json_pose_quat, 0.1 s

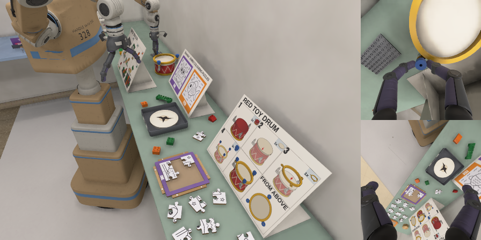R 343 -289 346, 0 0 -100, 48 88 0, 126, tips 0 -94 132, 0 94 134. L 307 471 116, 0 0 -100, -3 -100 0, 20, tips 0 19 145, 0 -18 146. Base. Camera 673 -1088 765, -10 77 -63, 99 11 -2
{"right": {"position": [0.343, -0.289, 0.346], "rotation": [0.000, -0.249, -0.969, 0.002], "gripper": 0.126, "thumb": [0.000, -0.094, 0.132], "index": [0.000, 0.094, 0.134]}, "left": {"position": [0.307, 0.471, 0.116], "rotation": [0.000, 1.000, -0.015, 0.001], "gripper": 0.020, "thumb": [0.000, 0.019, 0.145], "index": [0.000, -0.018, 0.146]}, "base": [0.000, 0.000, 0.000]}

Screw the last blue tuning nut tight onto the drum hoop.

{"right": {"index": [0.000, 0.094, 0.133]}, "left": {"position": [0.307, 0.471, 0.117], "rotation": [0.000, 1.000, -0.002, 0.001], "gripper": 0.024, "thumb": [0.000, 0.022, 0.145], "index": [0.000, -0.021, 0.146]}}
